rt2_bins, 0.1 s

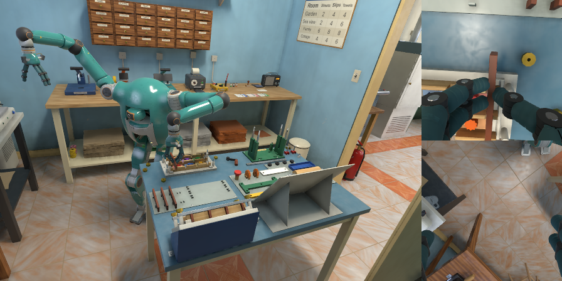R 373 -481 407, 0 0 -100, 0 100 0, 126, tips 0 -75 146, 12 74 147, -12 74 147. L 407 352 111, 0 3 -100, 58 -81 -3, 2, tips 0 9 145, 12 -10 147, -12 -10 146. Base. Camera 1453 743 805, -88 -17 -45, -24 97 9

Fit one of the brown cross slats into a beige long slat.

0 128 128 128 128 128 128 0 128 128 128 128 128 128 128 128 128 116 121 125 128 128 128 255 128 128 128 128 128 128 128 128 128 128 128 128
